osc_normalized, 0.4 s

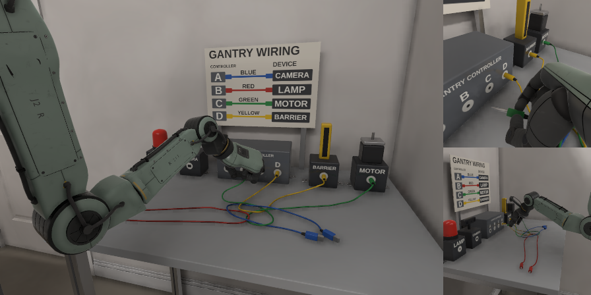R 577 -207 56, 48 16 -86, 30 -95 -1, 0, tips 22 41 128, 25 67 130, 8 54 76, -14 51 68. Base. Camera -196 -396 398, 90 31 -29, 32 -95 -3

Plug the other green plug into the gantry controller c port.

[0.169, -0.174, -0.094, 0.001, -0.003, -0.372, 1.00, 0.000, 0.000, 0.000, 0.000, 0.000, 0.000, 0.000, 0.000, 0.000, 0.000, 0.000, 0.000, 0.000, 0.000, 0.000]
